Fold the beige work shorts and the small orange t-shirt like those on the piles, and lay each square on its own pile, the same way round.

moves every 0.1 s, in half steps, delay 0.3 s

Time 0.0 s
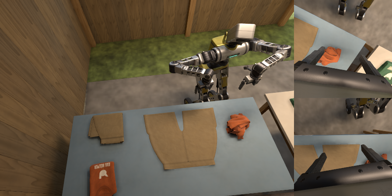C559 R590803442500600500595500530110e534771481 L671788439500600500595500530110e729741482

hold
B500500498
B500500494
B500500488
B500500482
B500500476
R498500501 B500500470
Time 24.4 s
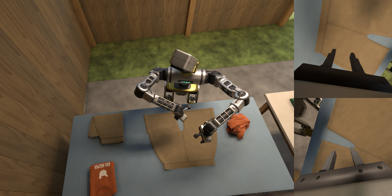C559 R544823392519597515565499424045e471747411 L573813345490599498483501599044e635750392

R554520524502514496500 L520524482497464502500
R556520523501514494500e546496489 L520522480497464502500
R556518523501514494500 L520524480497464502500
R553518523501512494500 L520524482497464502500e503500501
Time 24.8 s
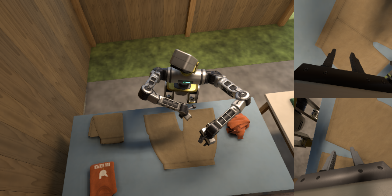C559 R556828397524596516557499418045e477748407 L578818341489599492456503590044e637751392

R552518521501512494500 L518524483497464502500e501498502
R552518521502512496500 L517524482497466502500
R552518521502512496500 L518524483497466502500
R552518521501514494500 L518524483497466502500
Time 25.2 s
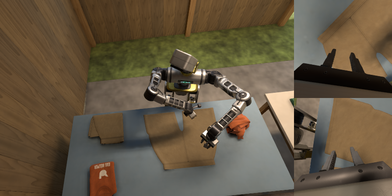C559 R567831402529595514549498413045e488747405 L582823337490599488436503577044e638752392

R552516521501512494500 L516524485497468502500
R551516519501512494500 L515524486498468501500e504520495
R548516519502512496500 L515524486498468501500e504520495
R548514519502512496500 L517524486497470502500e501514494
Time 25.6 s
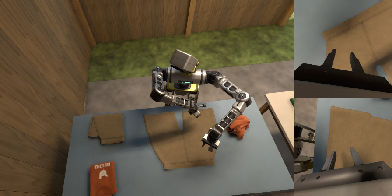C559 R580836407533593512539498408045e498748404 L586829333493598482416503554044e638754392

R547514517501510494500 L515524486496470501500e501518494
R546516515501510494500 L513524487498470501500e504526495
R544514516502510496500 L511522488498472501500
R544512516502510496500e539512505 L512522490497472502500
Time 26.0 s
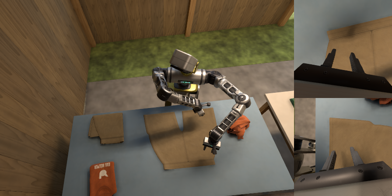C559 R590839411537592511532499405045e510748404 L589833330495598480406503535044e639757391

R542514516502510496500e532520501 L511522491497474502500
R540514514499510496500e529522500 L511522491498474501500
R538512514499510496500e526524500 L510520489498476501500
R538510514501508497500e517536493 L510520489497476499500e497516495
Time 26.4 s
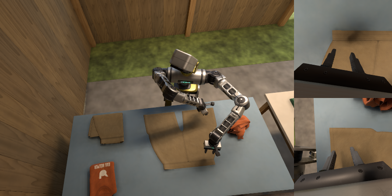C559 R601843415541591509523499403045e520749406 L592839327500597477401502511044e639761389

R537510512502508496500e507556486 L509520492497478499500e501524494
R534510511502508496500e500572481 L507518493498478501500
R531510511501508497500e499576484 L509516492498480501500
R530510509501508497500e500580488 L507516493498482501500
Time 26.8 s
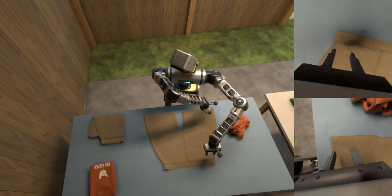C559 R609845417543590507517499402045e525756405 L594843325503597476400502494044e637764388

R529508512501506497500e500584493 L506516494498482501500
R524506508501506497500e503580501 L504514495498484501500
R514504503e501548502 L503508498
Re501518502
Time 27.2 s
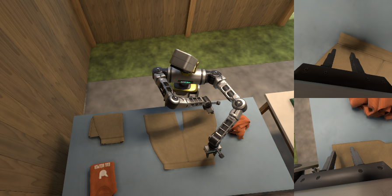C559 R617848420546589505511500401045e525772401 L596847323507597476403501477044e636767387

hold
hold
hold
R500500500
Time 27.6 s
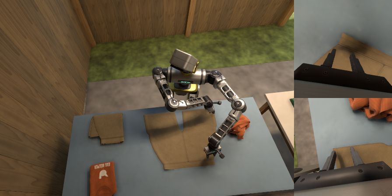C559 R619848421547588504508500400045e525784402 L596849322507597475404500471044e635768387

L498502501
L500506500
L500512500
L500512500
L500510500
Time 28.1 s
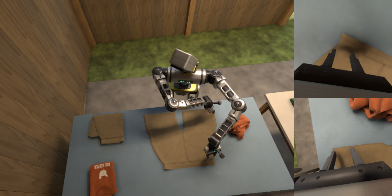C559 R619848421547588504508500400045e525784402 L596849322507597475404500472044e635768387

L500510500
L500510500
L500508500
L500506500
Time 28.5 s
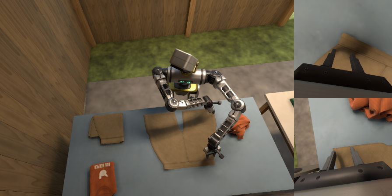C559 R619848421547588504508500400045e525784402 L596851323507597475404500472044e635769386

L500506500
L500506500
L500506500
L500506500
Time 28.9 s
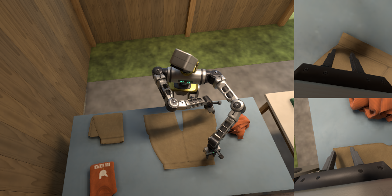C559 R619848421547588504508500400045e525784402 L596853322507597475404500472044e634770386

L500508500
L500508500
L500508500
L500510500
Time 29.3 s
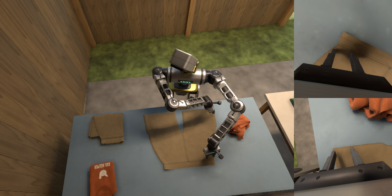C559 R619848421547588504508500400045e525784402 L596855322508597475404500472044e634771386

L500500500
hold
hold
hold
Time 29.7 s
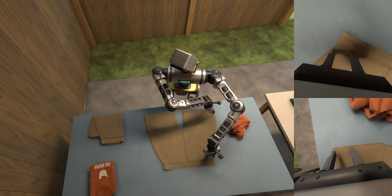C559 R619848421547588504508500400045e525784402 L596855322507597475404500471044e634771386

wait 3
R500504500 L500502500
R500510500
R500512500
R500512500
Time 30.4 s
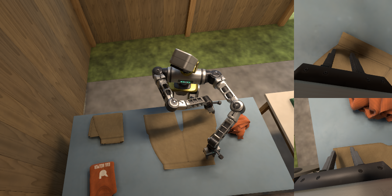C559 R619848421547588504508500400045e525784402 L596855322507597475404500472044e634771386

R500510500
R500510500
R500508500
R500506500
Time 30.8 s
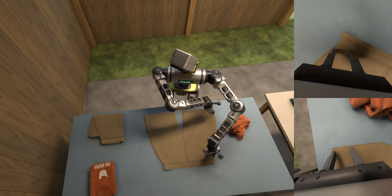C559 R619851421547588504508500400045e525785402 L596855322507597475404500472044e634771386

R500506500
R500508500e498512501
R500508500
R500506500
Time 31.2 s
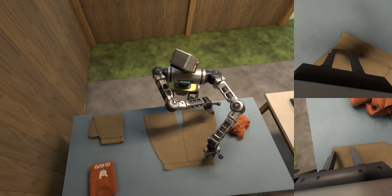C559 R619852421547588504508500400045e525786402 L596855322507597475404500472044e634771386

R502506499
R502506499
R500506500
R500508500
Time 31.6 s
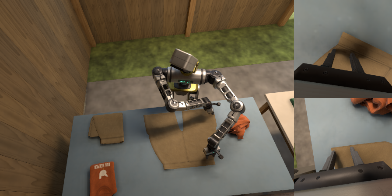C559 R619854421547588504508500400045e525788402 L596855322507597475404500472044e634771386

R500510500
R500500500 L500500500
hold
hold
hold
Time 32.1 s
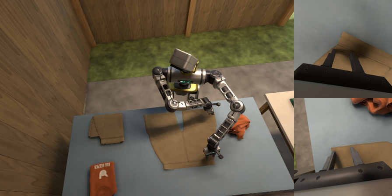C559 R619855421547588504508500400045e525788402 L596855322508597475404500472044e634771386

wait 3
R500502500 L502504499
L502506499
R502504499 L502506499
hold
L502508499
hold
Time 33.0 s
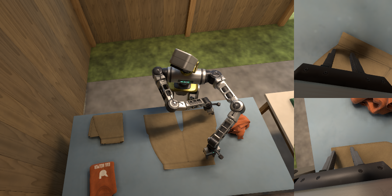C559 R619855421547588504508500400045e526788402 L596855322507597475404500472044e634771386

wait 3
R500504500500500500490 L502508499500500500490
R500504500500500500490 L502508499500500500490
R502504499500500500496 L502508499500500500496
hold
L502508499500500500497
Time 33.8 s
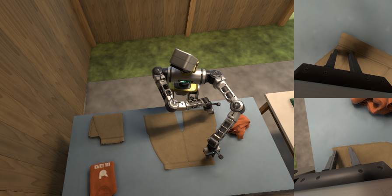C559 R619855421547588504508500400035e526788402 L596855322507597475404500472035e634771386

R500504500501500502497
hold
hold
R500506500500500500500
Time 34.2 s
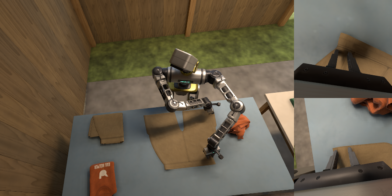C559 R620855421547588504509500400028e526788402 L596855322507597475404500472028e634771386

hold
hold
hold
R500504500500500500490 L502508499502500499490
R500506500500500500490 L502508499502500499490
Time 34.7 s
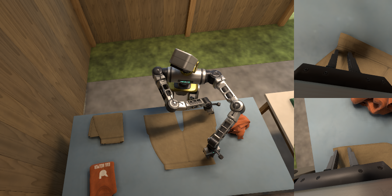C559 R620855421547588504509500400028e526788402 L596855322507597475404500472028e634771386

R501506497501500502497 L502508499500500500497
hold
hold
L504508499500500500497
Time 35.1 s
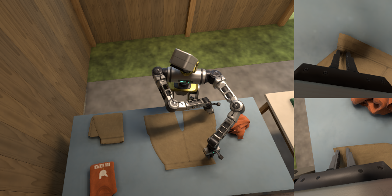C559 R620855421548588504509500400019e526788402 L596855322507597476404500472019e634771386

hold
hold
hold
hold
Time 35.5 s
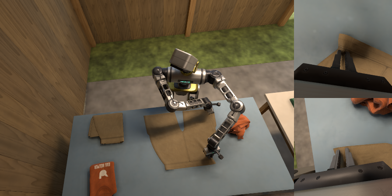C559 R620855421547588504509500400016e526788402 L596855322507597475404499472013e634771386

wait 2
R500506500500500500492 L502508499501500497493
R500506500500500500492 L502508499501500497493
R499506498500500500493 L503508498500500500495
R500506500
R500506500501500502495
hold
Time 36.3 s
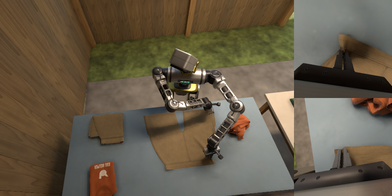C559 R620855421548588504509500400006e526788402 L596855322508597475404500472004e634771386

hold
R502508499 L503510501500498500490
hold
R500506500 L503508501502500499500
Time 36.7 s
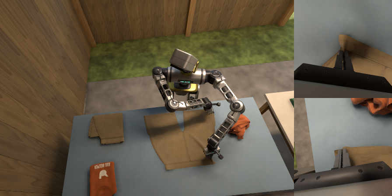C559 R620855421548588504509500400002e526788402 L596855322507597475404500472004e634771386

hold
L502510499
hold
hold
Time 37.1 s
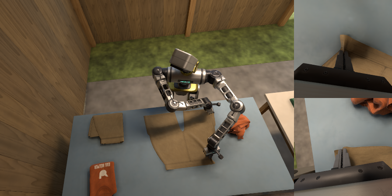C559 R620855421547588504509500400002e526788402 L596855322507597475404500472003e634771386

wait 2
R494490499e492508498 L502500499500500500500
R492474498 L499492498
R490460499500500500500 L496482498497502499500
R487454499 L494474499
R482450498 L492472498497502499500
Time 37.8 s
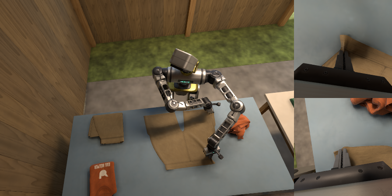C559 R619854420547588504509500400002e525789402 L596855322507597475404500472003e634771386

R482448498 L491472497497502499500
R479446497 L489470498494502499500
R476446497502502499500 L487470499
R473446496501502497500 L487470499497502499500
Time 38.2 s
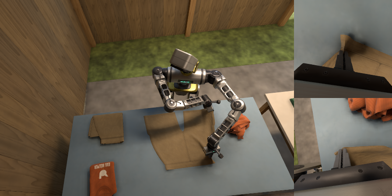C559 R616842420547588504509500400002e521784400 L595849322508596473404500473003e634768386

R471444495 L484470498494504499500
R466440496 L482468498494504499500
R462438496501498497500 L479466497494504499500
R459436496 L476464497492506498500
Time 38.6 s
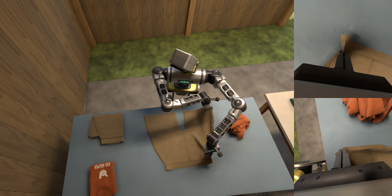C559 R610830419548587503508500400002e515778398 L592843322508595470403500475003e634765387

R455436494501500497500 L476466497492506498500
R452436496502500496500 L475466495492506498500
R448438494 L472468494492506498500
R445444493501500497500 L469468496493506500500
